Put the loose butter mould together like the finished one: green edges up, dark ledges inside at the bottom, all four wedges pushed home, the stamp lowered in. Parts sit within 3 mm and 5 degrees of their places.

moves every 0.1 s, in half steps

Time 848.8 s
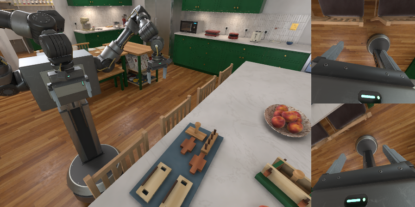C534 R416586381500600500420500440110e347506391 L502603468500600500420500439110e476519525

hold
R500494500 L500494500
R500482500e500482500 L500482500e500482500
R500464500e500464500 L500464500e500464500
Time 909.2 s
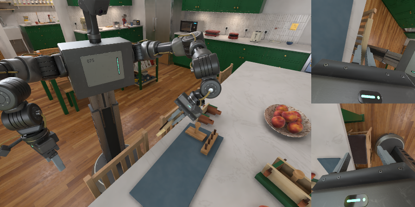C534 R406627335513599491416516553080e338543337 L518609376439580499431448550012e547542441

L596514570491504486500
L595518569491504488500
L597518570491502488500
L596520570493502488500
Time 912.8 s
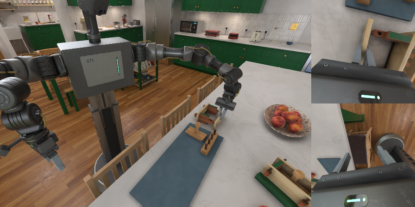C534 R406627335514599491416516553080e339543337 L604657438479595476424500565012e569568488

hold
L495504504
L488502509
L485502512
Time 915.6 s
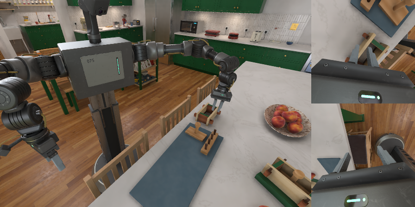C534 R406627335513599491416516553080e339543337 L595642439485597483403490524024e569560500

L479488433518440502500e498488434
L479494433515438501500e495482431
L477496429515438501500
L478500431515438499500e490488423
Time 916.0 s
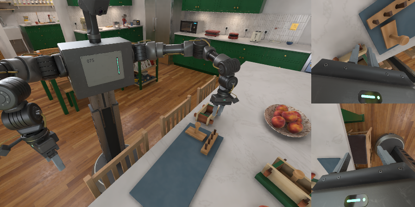C534 R406627335513599491416516553080e339543337 L591641427490599489402489486024e569558487

L478502431515438499500e486492418
L479506433514436497500e483496423
L478510438513438495500e480500420
L483514449511442496500e480502431
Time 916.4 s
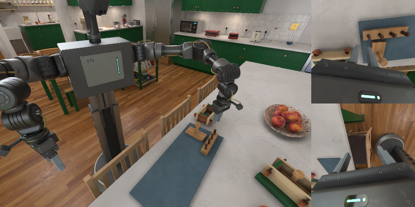C534 R406627335513599491416516553080e339543337 L586643412497600496420495440024e565557470

L486514458509448495500
L493516475505458496500
L497512486503470497500
hold
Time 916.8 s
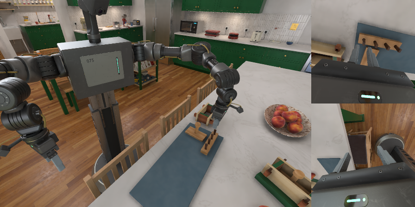C534 R406627335513599491416516553080e339543337 L585646407500600500439500421024e562559462

L500502500502496499500
hold
L498500501500500500500
L500500500
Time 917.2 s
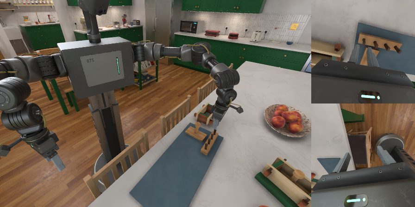C534 R406627335513599491416516553080e339543337 L585646407500600500439500421024e562559461

L500510500
L497528499499498498500
L497540499
L497544499
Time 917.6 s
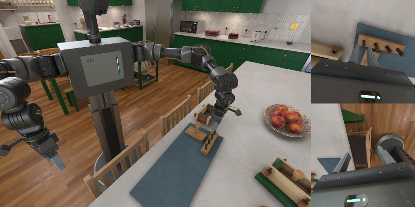C534 R406627335513599491416516553080e339543337 L584650407501600500440500420024e562562461

L499534498
hold
hold
hold
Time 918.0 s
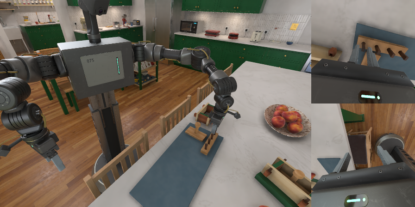C534 R406627335513599491416516553080e339543337 L584655407501600500440500420024e562564460

L501500502500500500477
hold
hold
hold
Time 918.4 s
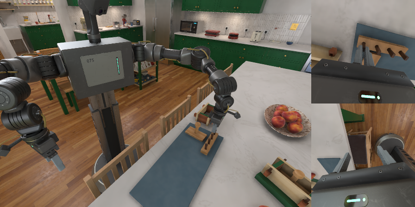C534 R406627335513599491416516553080e339543337 L584655407501600500440500420007e562565460

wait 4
L500484500
L498466501
L500444506502500499500
L501430519504500499500e501446515
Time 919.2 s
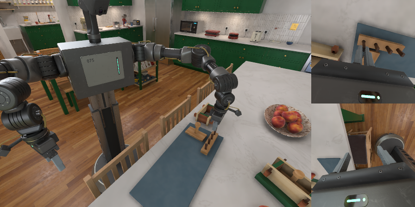C534 R406627335513599491416516553080e339543337 L584649408501600500440501420007e563561461

L499426548505502496500e508432544
L499430575507502495500e512428570
L499442599507502495500e515440589
L500454607507502495500e514456598
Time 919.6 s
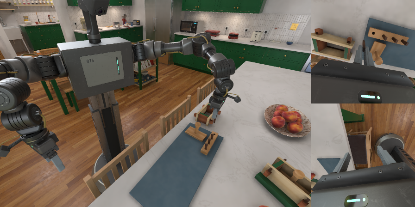C534 R406627335513599492416516553080e339543337 L584637418504600503439505421007e565548474

L500466611507502495500e513474600
L501474615507502497500e506474600
L501482615507502497500e502480600
L499488616507502497500e500494601
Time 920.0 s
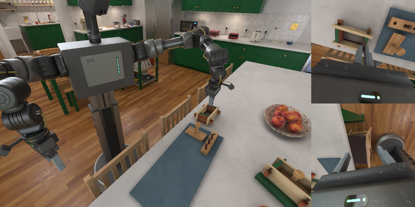C534 R406627335513599491416516553080e339543337 L585630440507600507438510422007e566543494

L500494618507502495500e499510603
L504504616507502495500e495516598
L505518614507502495500e491520589
L508534604509502495500e490524581
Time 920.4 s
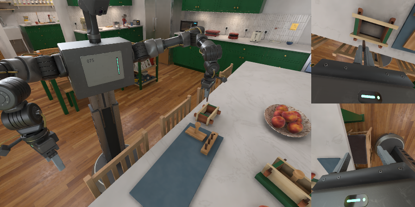C534 R406627336513599491416516553080e338543337 L585630466511599511437516424007e566546514

L509552574509502495500
L511564539507502495500
L512558510
L512544498
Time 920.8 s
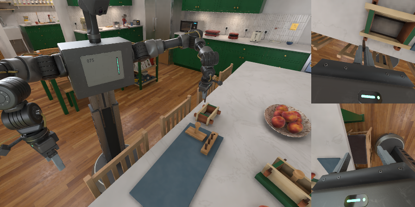C534 R406627336513599491417516553080e338543337 L588641476514598515437521425007e566551519

L506524493
hold
L500500500
hold
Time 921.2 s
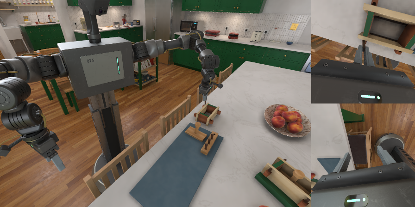C534 R406627335513599491416516553080e339543337 L588645476514598515437521425007e566552518

hold
L501504497
L501510497
L501510497e502510495
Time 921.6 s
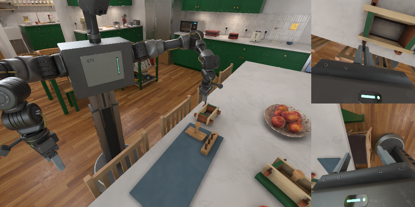C534 R406627335513599491416516553080e339543337 L589645475514598515437521425007e566552518

L499506498e502514499
L499504498
L497502499
L497502497499500503500
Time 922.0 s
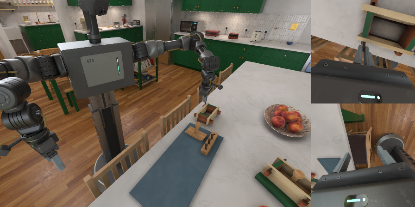C534 R406627335513599491416516553080e338543337 L589647475514598515437521425007e567554518

L497502497497500503500
L501502502490500508500
L504504505483500513500
L507506508479500517500
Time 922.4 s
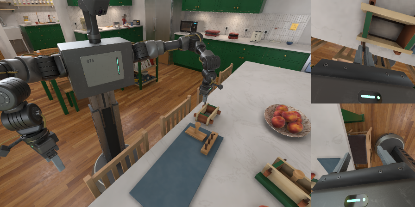C534 R406627335513599491416516553080e338543337 L589647475509599509436513424007e566556522

L508508510479500517500
L507504506485500512500e493524531
hold
L500500500
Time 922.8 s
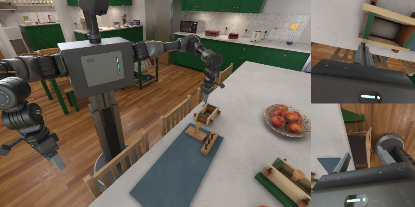C534 R406627336513599491416516553080e338543337 L590648476500600499435499424007e564560528

hold
hold
hold
L500516500
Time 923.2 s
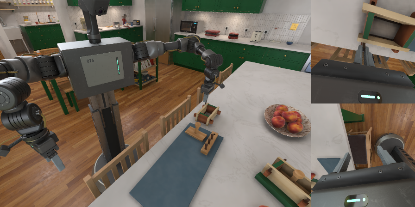C534 R406627335513599491416516553080e338543337 L590648476500600499435500424007e564560528

L499530498
L499534498
L501526497
L502520499
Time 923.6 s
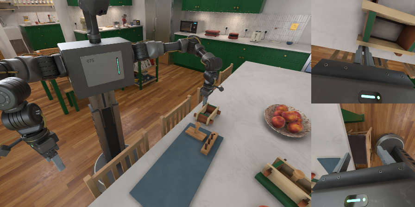C534 R406627335513599491416516553080e339543337 L590654476500600499435500424007e565561526

L501514502
L500508500
L500504500500500500516
hold
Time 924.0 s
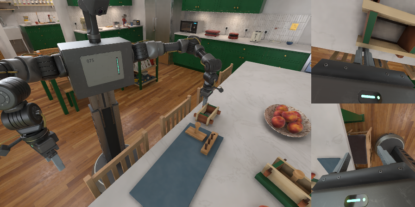C534 R406627335514599491416516553080e339543337 L590656476501600499436500424007e565562526

hold
hold
hold
hold
